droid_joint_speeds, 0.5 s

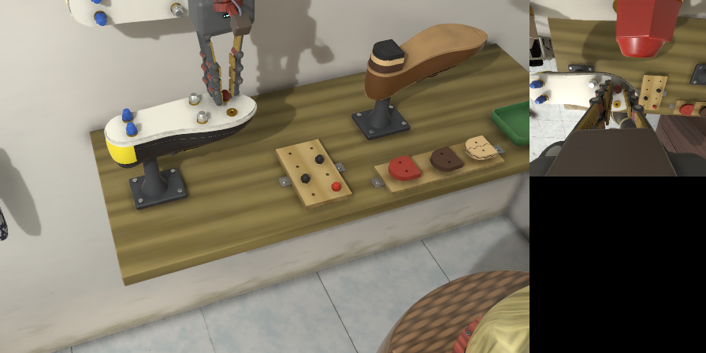R joints -8 21 28 79 1 51 9, 659 93 193, 1 1 -100, -2 -100 -1, 22. Torso joints 245. Camera -60 391 787, 61 -32 -72, -45 -89 1

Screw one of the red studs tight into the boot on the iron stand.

[0.00, 0.01, 0.00, -0.01, -0.01, 0.02, -2.07, 0.83, 0.000]
